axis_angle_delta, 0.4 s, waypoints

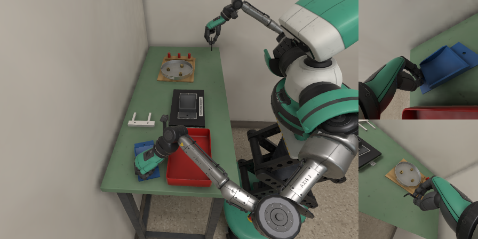R 354 -515 175, 1 0 -100, 100 0 1, 0, tips 15 39 124, 24 54 125, 6 53 125, -10 43 56, -22 41 51. L 600 228 25, 0 1 -100, -96 -29 0, 1, tips 15 -38 124, 23 -53 125, 6 -55 125, -9 -41 62, -21 -39 57. Base. Camera 448 622 695, 6 -70 -71, -100 -7 -2

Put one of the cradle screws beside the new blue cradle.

right position: 0.0 0.0 0.0; rotation: -0.52 0.03 0.85 0.2; thumb: 0.0 1.6 -0.6; index: -0.2 -0.8 -0.3; middle: -0.1 -0.8 -0.4; ring: 0.0 0.0 0.0; little: 0.1 0.0 0.1
left position: 0.0 -0.1 -0.3; rotation: -0.73 -0.39 -0.56 0.6; gripper: 0.0; thumb: 0.0 -0.2 0.0; index: 0.1 0.1 0.0; middle: 0.1 0.2 0.0; ring: 0.0 0.0 0.0; little: -0.1 0.0 0.1
base: 0.0 0.0 0.0
